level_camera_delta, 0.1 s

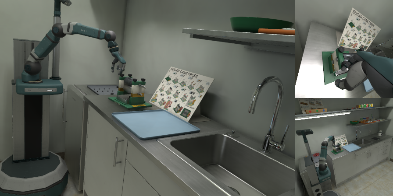R -177 265 1634, -23 97 5, 95 24 -18, 20, tips 15 20 124, 16 67 124, 7 43 75. Base. Camera 1371, 3 25 97, 99 -12 0

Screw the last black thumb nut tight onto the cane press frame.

R501502502500500500505t500499500i499511502m500500500 B500500500
